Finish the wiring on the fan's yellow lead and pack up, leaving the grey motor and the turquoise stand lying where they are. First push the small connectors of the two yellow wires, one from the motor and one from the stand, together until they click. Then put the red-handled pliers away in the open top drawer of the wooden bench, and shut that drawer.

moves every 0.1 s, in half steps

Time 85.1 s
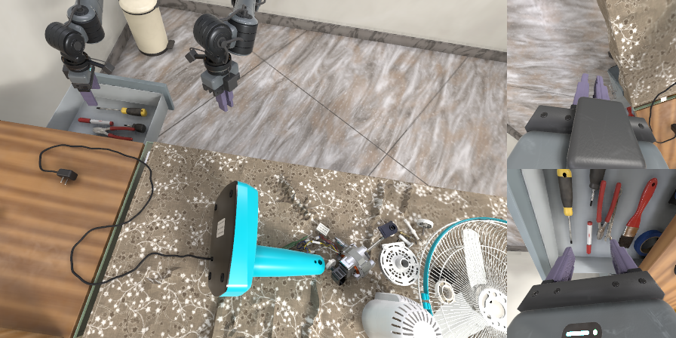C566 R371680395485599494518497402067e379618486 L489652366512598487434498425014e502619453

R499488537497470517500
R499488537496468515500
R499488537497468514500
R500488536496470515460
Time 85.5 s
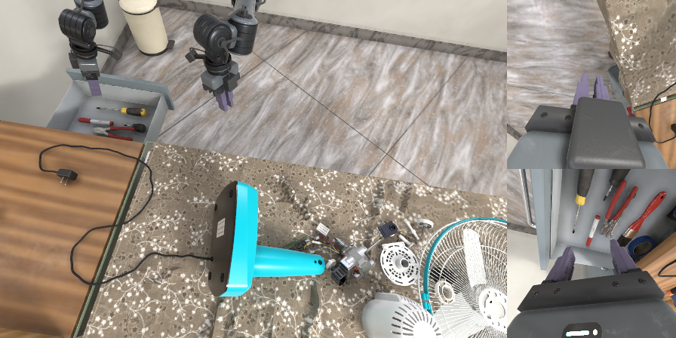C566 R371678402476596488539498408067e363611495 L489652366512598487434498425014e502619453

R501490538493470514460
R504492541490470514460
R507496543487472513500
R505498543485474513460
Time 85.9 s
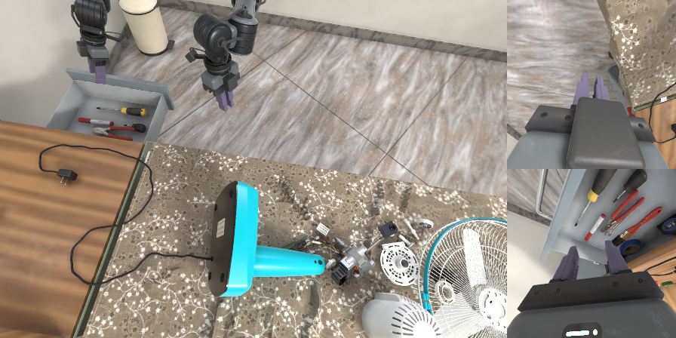C566 R372676412469591473561498421043e340599492 L489652366512598487434498425014e502619453

R504498545483474511460e450466461
R507500550485472513472
R510500554485472513500
R506498549483472514500
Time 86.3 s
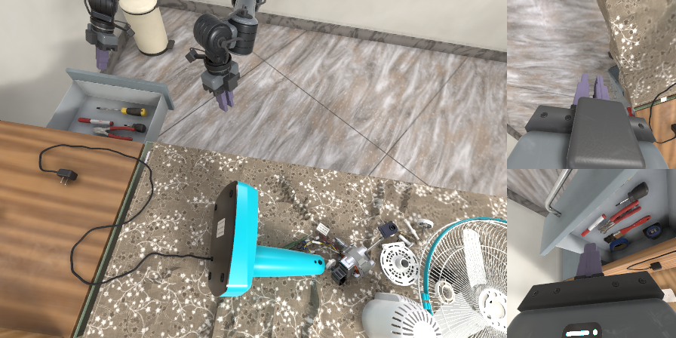C566 R373675421468585458575495434000e332593489 L489652366512598487434498425014e502619453

R504498545483474514500e510492547
R507498546483474514500e511488555
R511496548483472514500e509484552
R510496547483472514500e508482548
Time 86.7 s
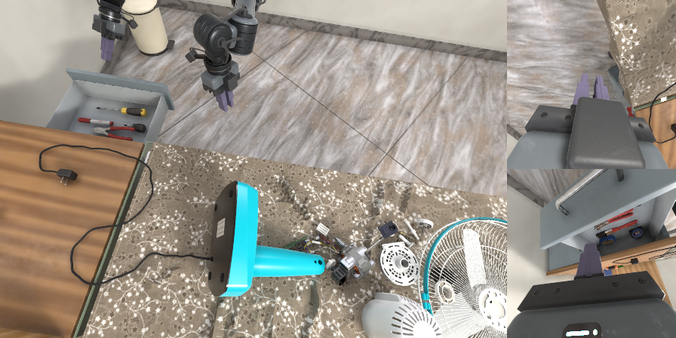C566 R375674433471573439589497454000e334591499 L489652366512598487434498425014e502619453

R509504545482474512500e509484545
R510516547483474511500e514488542
R510544547486476507500e521498534
R511570545488478503500
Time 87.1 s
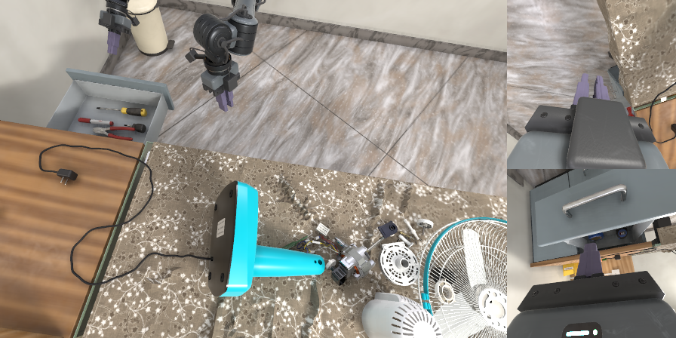C566 R377679443478563425596500472000e337588508 L489652366512598487434498425014e502619453

R511584541489478502500
R509586535491480501500
R504580517496488501500
R501570497498494501500
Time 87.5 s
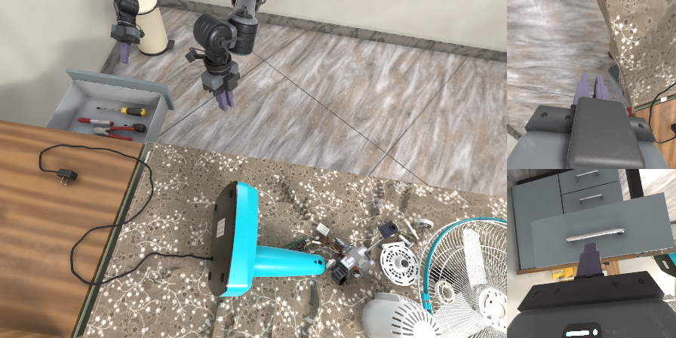C566 R378697450488557419599500486000e347596509 L489652366512598487434498425014e502619453

R498552487
R498536487
R498520494
R499506498
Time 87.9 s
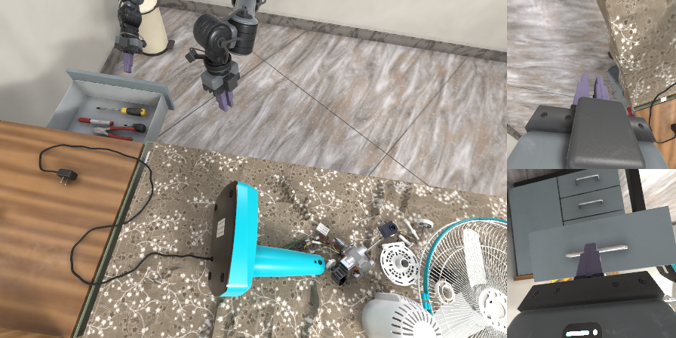C566 R378706447489557419599500487000e352601507 L489652366512598487434498425014e502619453

hold
hold
R499500491
R499500481
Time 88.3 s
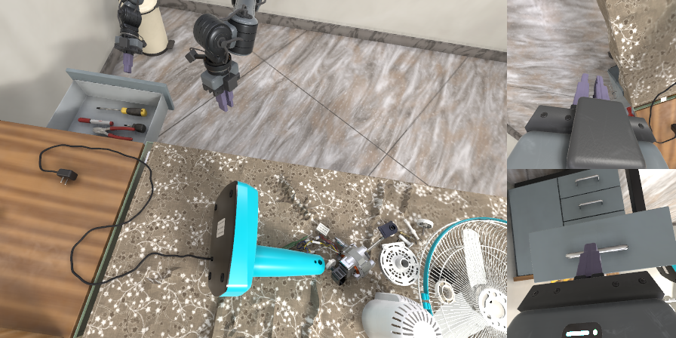C566 R378706447489557419599500487000e352601507 L489652366512598487434498425014e502619453

R497498471
R495498465
R496498459
R495498453
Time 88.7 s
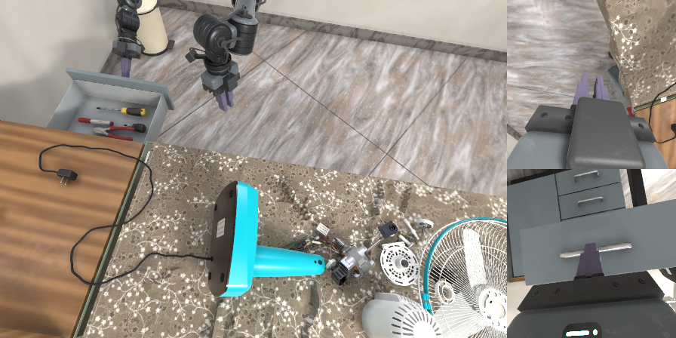C566 R378705439489557419599500487000e350601504 L489652366512598487434498425014e502619453

R492500442e487506470
R491500429e485508464
R490500420
R490500420
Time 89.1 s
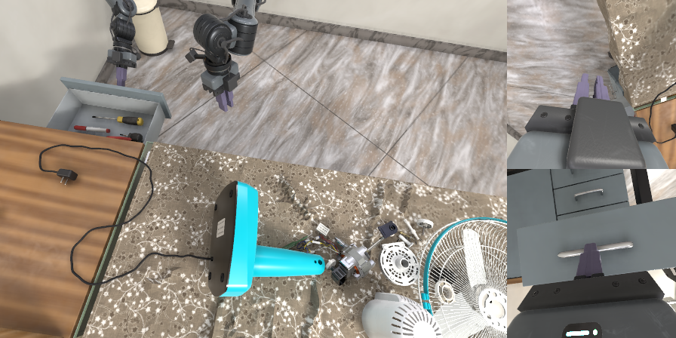C566 R376705425489557419599500487000e348603497 L489652366512598487434498425014e502619453

R491500422
R490500425
R491500422
R491500422
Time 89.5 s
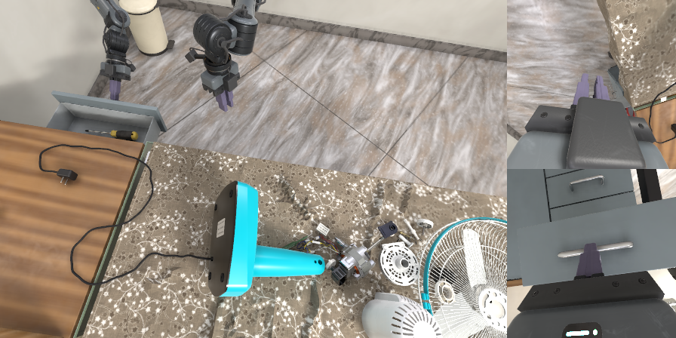C566 R374705410489557419599500487000e347605490 L489652366512598487434498425014e502619453

R491500422e498510458
R491500422e499510455
R491500422e503510457
R492500423e506510459
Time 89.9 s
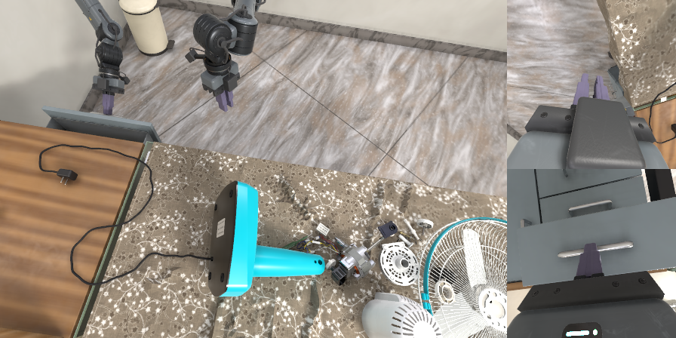C566 R371705390489557419599500487000e347607481 L489652366512598487434498425014e502620453

R491502426e508510458
R491502429
R492500442
R495500457
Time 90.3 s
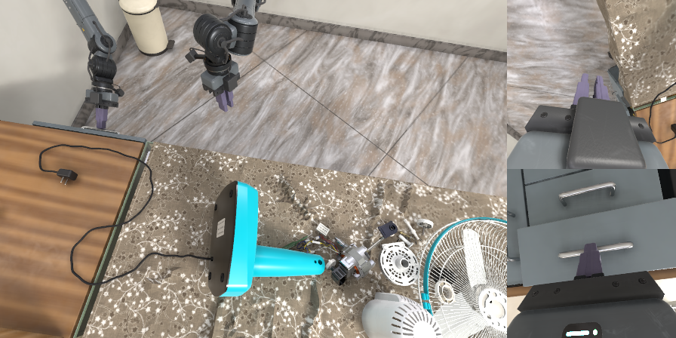C566 R369706375489557419599500487000e348609472 L489652366512598487434498425014e502620453

R496498469
R497500473
R497500473
R498500472
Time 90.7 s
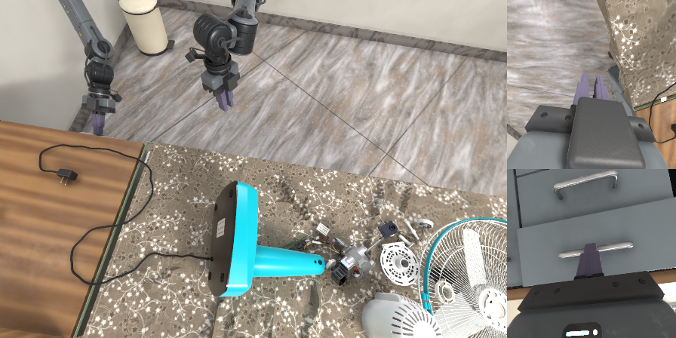C566 R368705369489557419599500487000e350609468 L489652366512598487434498425014e502620453

R497500478
R499500484
hold
hold
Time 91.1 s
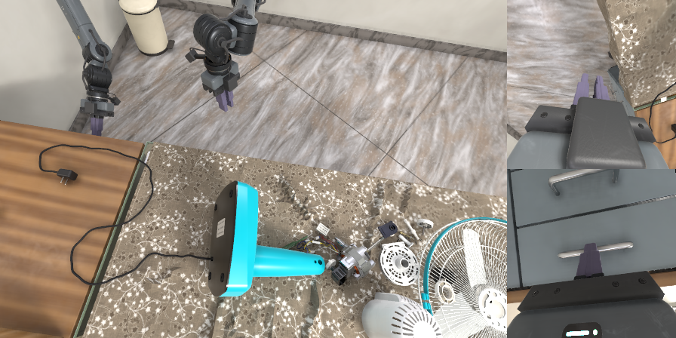C566 R367705366489557419599500487000e350610466 L489652366512598487434498425014e502620453

hold
R501494516500500500540
R506486537
R509480567
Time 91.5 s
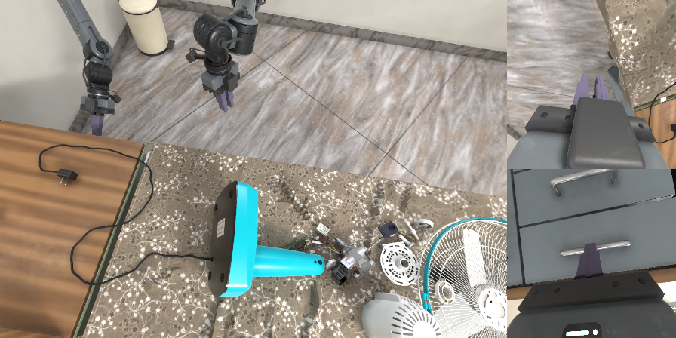C566 R368704369489557419599500487000e348609470 L489652366512598487434498425014e502620453

R509474585e467476551
R509470593e465472552
R510470587e473474552
R511476570e482480541
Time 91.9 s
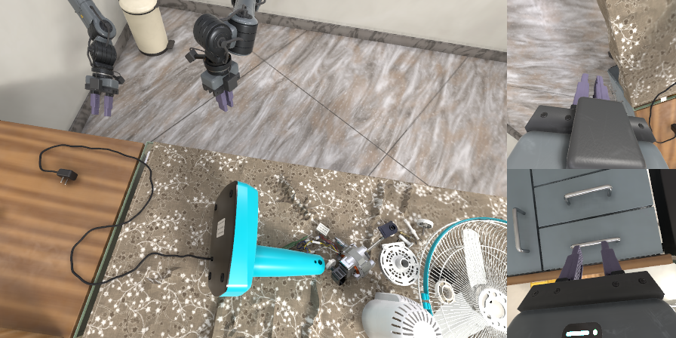C566 R370698388489558419599500487040e341603481 L489652366512598487434498425014e502619453

R507484550
R504492524
R502498506
hold
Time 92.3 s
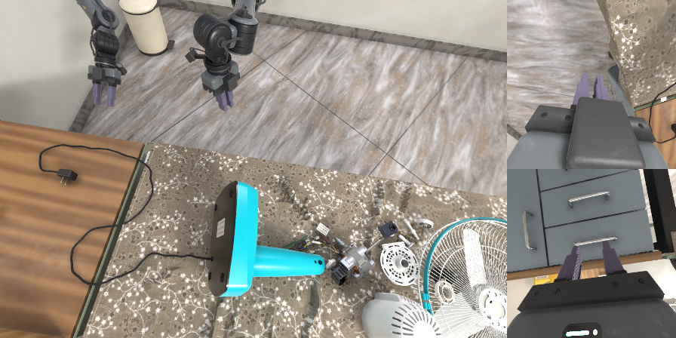C566 R371695395489557419599500487040e340601485 L489652366512598487434498425014e502619453

hold
hold
hold
hold
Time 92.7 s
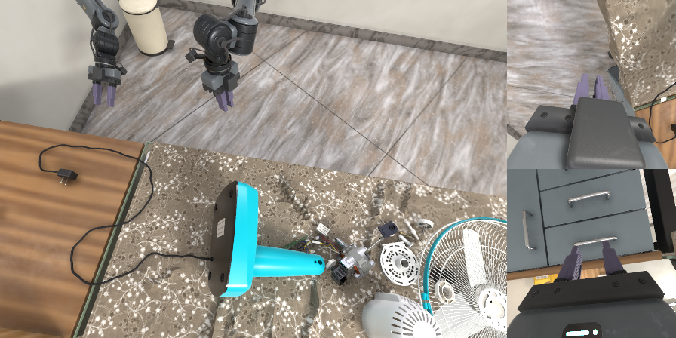C566 R371695395489557419599500487040e340601485 L489652366512598487434498425014e502619453

hold
hold
hold
hold
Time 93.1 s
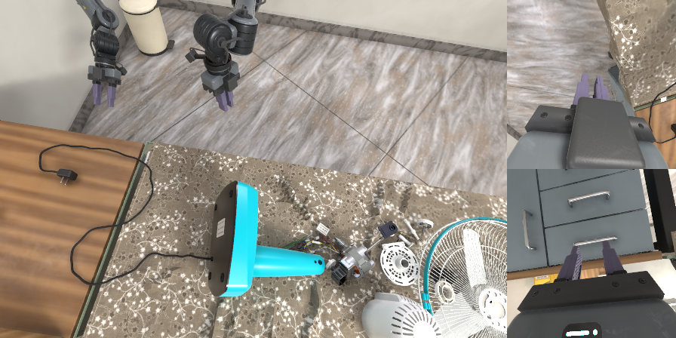C566 R372695395489557419599500487040e340601485 L489652366512598487434498425014e502619453

done
